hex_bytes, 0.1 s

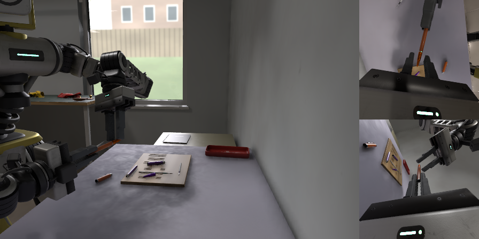R -210 194 603, 51 -10 86, -4 -100 -9, 8. L -170 172 679, 8 92 -39, -81 29 51, 26. Base. Camera 334, 0 19 98, 100 0 0

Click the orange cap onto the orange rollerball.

800800800803804580FEF80C89075C7D28117E1B8A800800800
